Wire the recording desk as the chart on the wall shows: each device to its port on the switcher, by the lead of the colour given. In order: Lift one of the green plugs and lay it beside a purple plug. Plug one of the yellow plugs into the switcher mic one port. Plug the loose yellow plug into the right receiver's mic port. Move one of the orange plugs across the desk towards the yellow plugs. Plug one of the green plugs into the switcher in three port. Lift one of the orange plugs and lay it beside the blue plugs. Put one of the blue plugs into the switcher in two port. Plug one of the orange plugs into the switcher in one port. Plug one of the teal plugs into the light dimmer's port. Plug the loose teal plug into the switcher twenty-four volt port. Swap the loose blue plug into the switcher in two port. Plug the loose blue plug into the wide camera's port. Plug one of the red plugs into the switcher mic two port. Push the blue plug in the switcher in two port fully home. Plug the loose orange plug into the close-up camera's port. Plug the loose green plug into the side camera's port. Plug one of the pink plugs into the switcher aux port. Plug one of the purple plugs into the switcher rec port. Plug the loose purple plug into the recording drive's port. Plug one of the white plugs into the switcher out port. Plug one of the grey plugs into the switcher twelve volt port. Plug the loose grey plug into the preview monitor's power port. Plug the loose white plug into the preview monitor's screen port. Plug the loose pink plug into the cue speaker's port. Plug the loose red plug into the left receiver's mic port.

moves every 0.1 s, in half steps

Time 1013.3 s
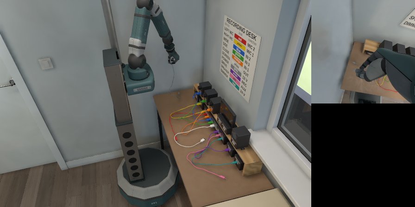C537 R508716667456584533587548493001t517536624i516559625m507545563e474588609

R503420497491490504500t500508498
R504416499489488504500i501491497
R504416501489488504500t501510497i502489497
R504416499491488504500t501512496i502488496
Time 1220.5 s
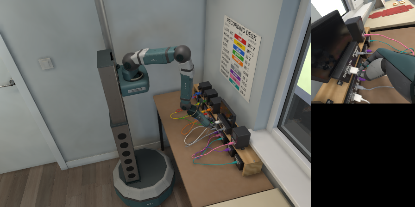C537 R571772541573558536520532407000t515538624i516556625m506544573e522646551

R496502501t500497500i499503500m500500501
Rt500495500i499504500
hold
Rt500497500
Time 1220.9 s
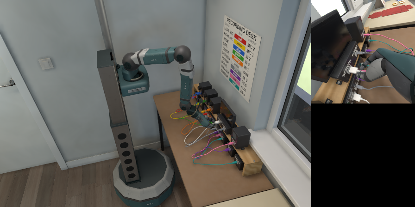C537 R571772541573558536520532407003t515534624i516560625m507544574e522647550

R500498500
R499488496500502500500
R495478488500504500500
R487468478500506500500
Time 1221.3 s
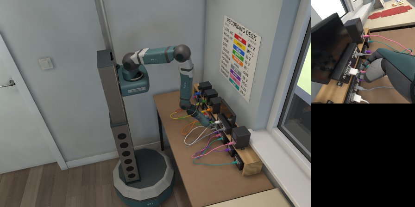C537 R570770540573558535519532407005t515533624i516560625m507544574e521644550

R484466472500508500500
R489476479
hold
hold
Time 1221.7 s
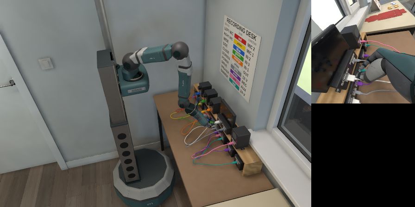C537 R568765536574558533516532407005t515533624i516560625m507544574e519639548

hold
hold
hold
hold
R481492491500504500500t500488500i500512500
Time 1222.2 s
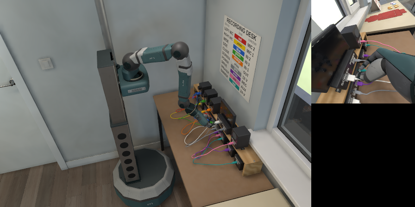C537 R568765536574558533516532407005t515532624i515561625m507544574e519640548

R459484482500508500500t500487500i500514500
R439480471500512500500t500489500
R426478466500514500500
R420476464500518500500
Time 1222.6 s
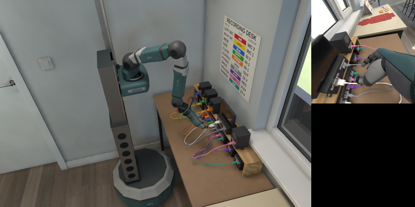C537 R554760530577558526507532406024t515520624i515574625m507544574e515636543

R419476462500518500500
R417478462500520500500
R419478462500520500500
R426480466500518500500
